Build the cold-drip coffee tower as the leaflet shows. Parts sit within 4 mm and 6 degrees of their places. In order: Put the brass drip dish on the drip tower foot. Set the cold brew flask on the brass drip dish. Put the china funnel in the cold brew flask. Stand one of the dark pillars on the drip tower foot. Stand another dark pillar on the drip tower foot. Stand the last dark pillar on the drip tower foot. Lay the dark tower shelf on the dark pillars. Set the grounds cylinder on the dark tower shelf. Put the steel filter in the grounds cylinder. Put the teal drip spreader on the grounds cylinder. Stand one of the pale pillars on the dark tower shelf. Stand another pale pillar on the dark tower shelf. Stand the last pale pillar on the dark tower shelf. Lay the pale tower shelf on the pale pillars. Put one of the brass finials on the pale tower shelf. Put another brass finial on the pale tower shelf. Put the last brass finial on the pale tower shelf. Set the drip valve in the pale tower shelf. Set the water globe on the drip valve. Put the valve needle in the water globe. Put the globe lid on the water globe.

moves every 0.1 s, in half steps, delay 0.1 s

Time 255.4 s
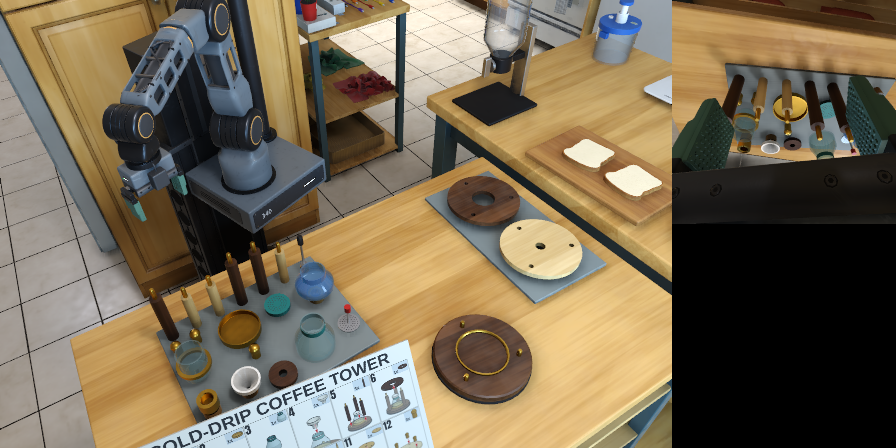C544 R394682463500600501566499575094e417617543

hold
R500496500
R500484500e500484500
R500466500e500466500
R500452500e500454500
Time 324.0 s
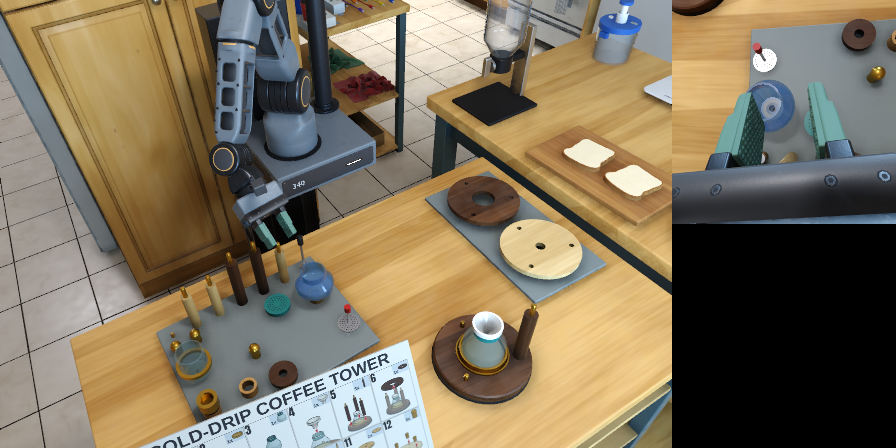C544 R457693445549563440423500437039e447597527

R438506520
R469504510
R488502502501500502500
hold
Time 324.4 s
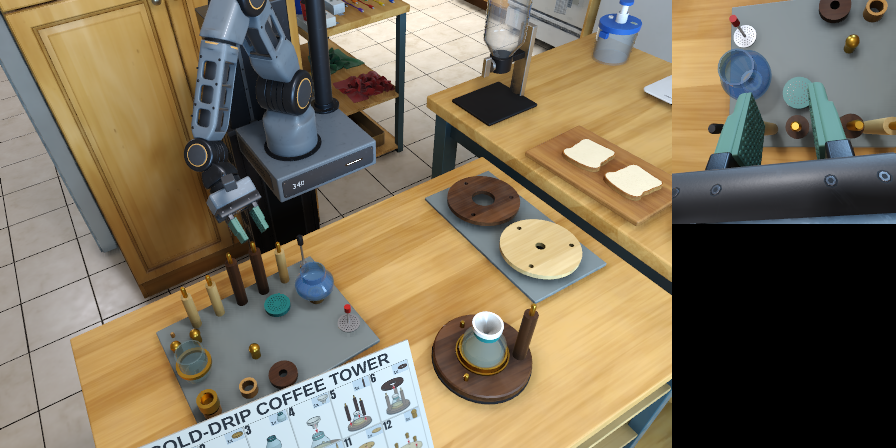C544 R444694450548564440422501438039e442597528

hold
R499522498
R497546497
R496568495
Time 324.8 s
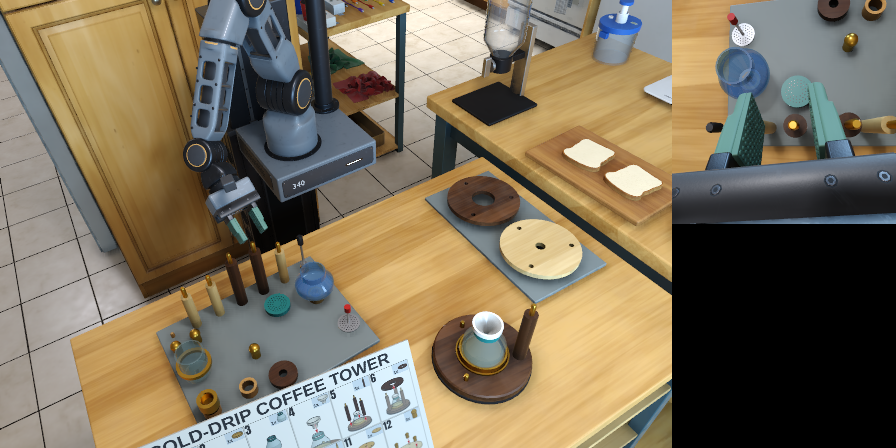C544 R444696449548564440422501438039e442598527

R496572495
R499562498
R500542500
R501522502
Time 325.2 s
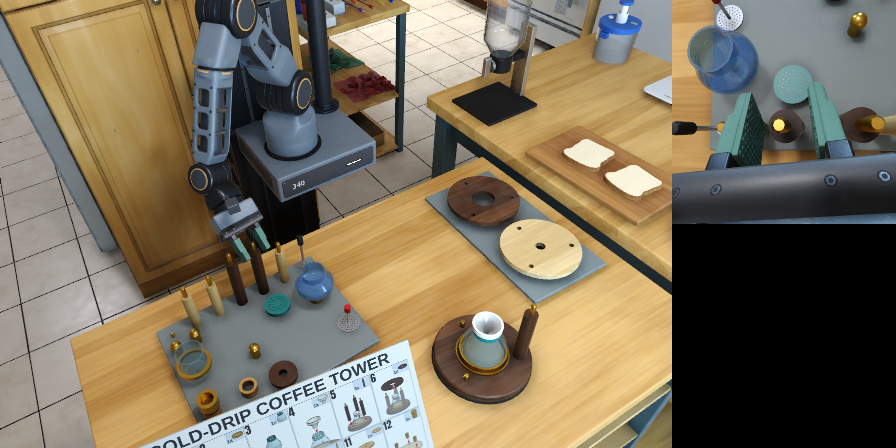C544 R443708448548564440422501438039e437604516

hold
hold
R500500500500500500461
hold
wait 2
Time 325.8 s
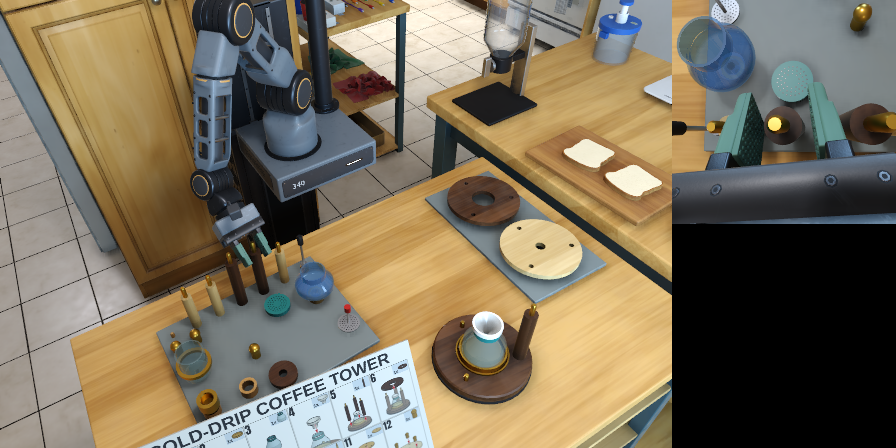C544 R443712449548564440422501438039e436606514

hold
hold
hold
hold
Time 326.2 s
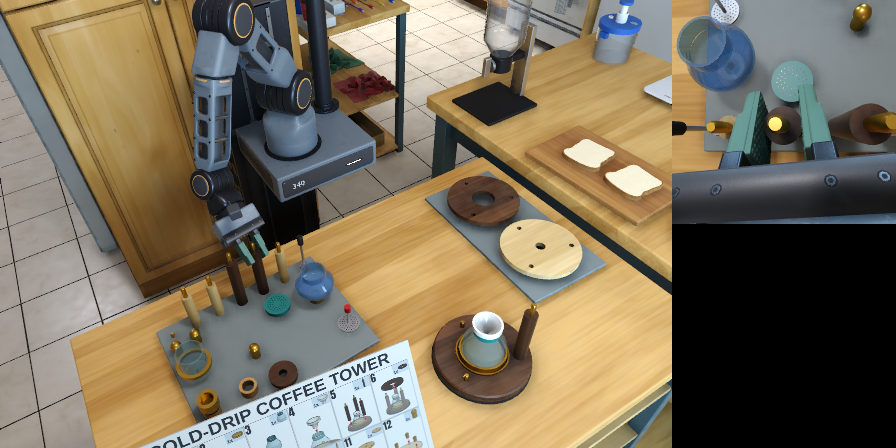C544 R443712449548564440422501438025e436606514

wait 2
R500474500
R500446500
R503418500
R507408496
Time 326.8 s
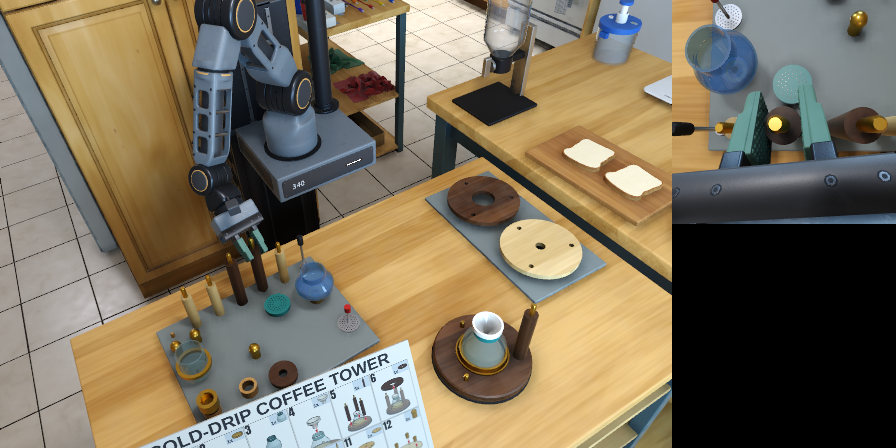C544 R443709448548564440422501438025e438603518

R517410489
R527420483500498500500
R541436474
R551452468500498500500
